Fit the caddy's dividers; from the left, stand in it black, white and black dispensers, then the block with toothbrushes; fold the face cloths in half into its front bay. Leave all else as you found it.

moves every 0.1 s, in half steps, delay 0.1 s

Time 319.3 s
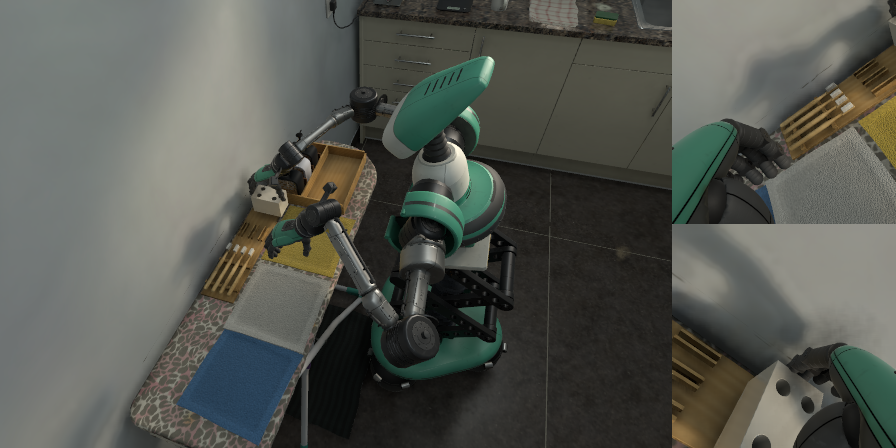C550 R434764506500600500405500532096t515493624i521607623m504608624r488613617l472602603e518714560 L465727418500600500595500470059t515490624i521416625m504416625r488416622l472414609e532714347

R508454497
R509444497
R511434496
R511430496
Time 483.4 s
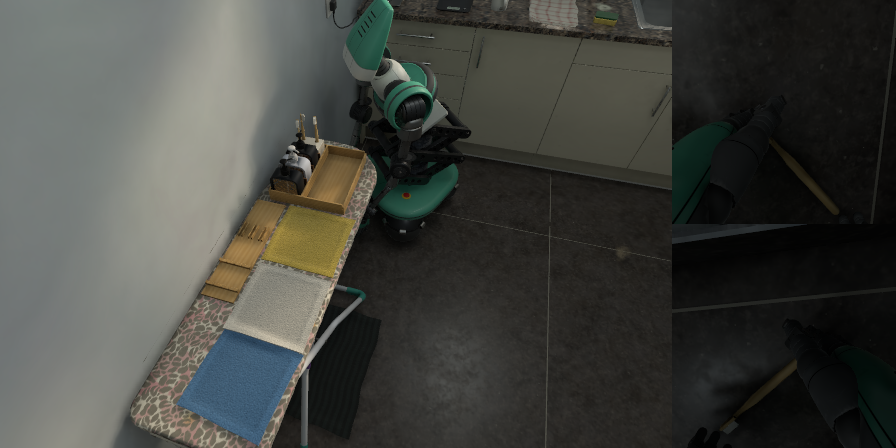C550 R502954663533548418468587538030t555604574i527644597m504653602r482645597l460623585e521833717 L508954642463547581495413548028t556396575i526360601m504347602r482358601l460377585e562834614

R499502498 L499502503
R500502500 L501502502
hold
hold
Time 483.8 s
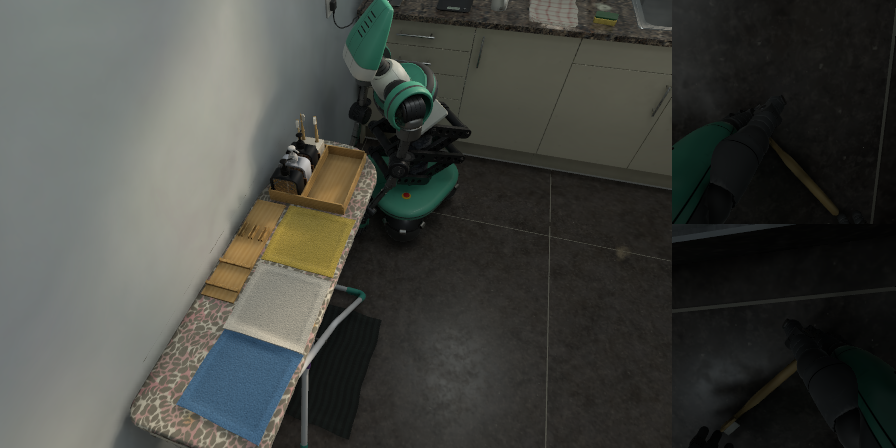C550 R502955662533548418468587538030t555604574i527644597m504653602r482645597l460623585e520833715 L508954642463547580495413548028t556396575i526360601m504347603r482358601l460377585e560833615

L500500500
Lm500500499
hold
Lm501498497
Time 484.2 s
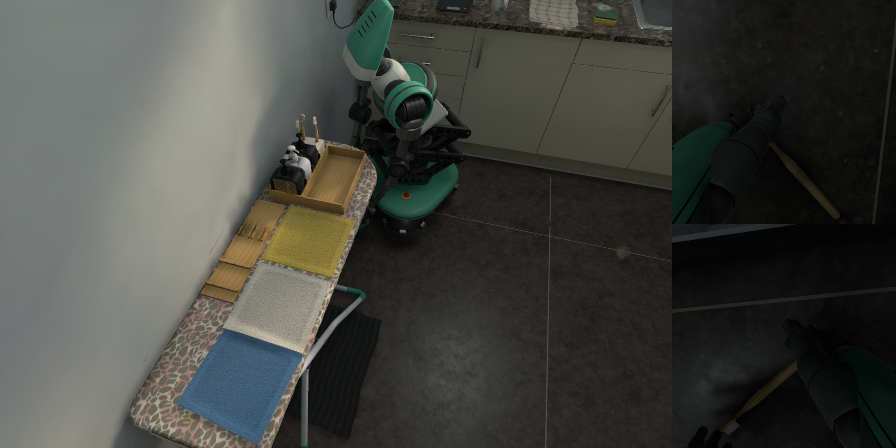C550 R502955662533548418468587538030t555604574i527644597m504653602r482645597l460623585e520833715 L508955642463548579494414550027t556396575i526360601m504349604r482358601l460377585e559833615

Lm501498497
L501496504m501496496
R499502498 L502494506
L503494508m502495495
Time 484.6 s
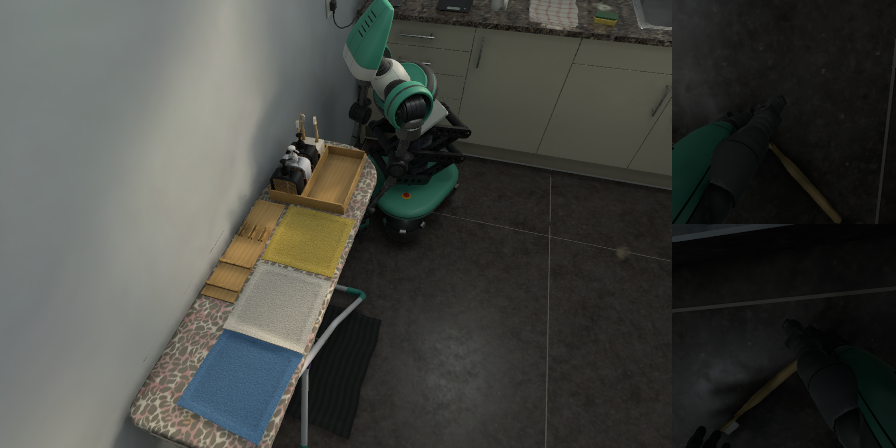C550 R502955662533548418468587538030t555604574i527644597m504653602r482645597l460623585e520833714 L508955642464550578493415552027t556396575i526360601m502350605r482358601l460377585e558833615

R499502496 Lm503494494
R501502496m501500501 Lm504494493
L505492509m506493492
R501502497m501500500
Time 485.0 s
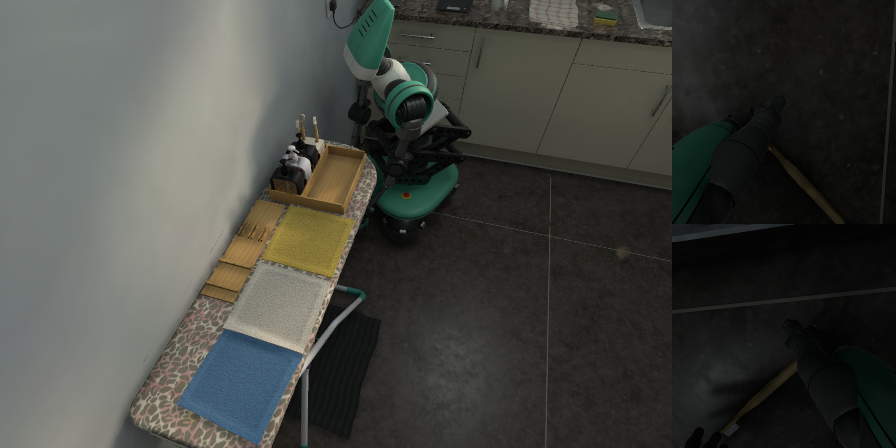C550 R502955662532549419468586539029t555604574i527644597m503653603r482645597l460623585e519833713 L508956642466553578495416554026t556396575i526360601m500352607r482358601l460377585e557833615

L503490508
Rm503501498 Lm507492492
Rm505504496 Lm508492492
Rm505506494 Lm508492491
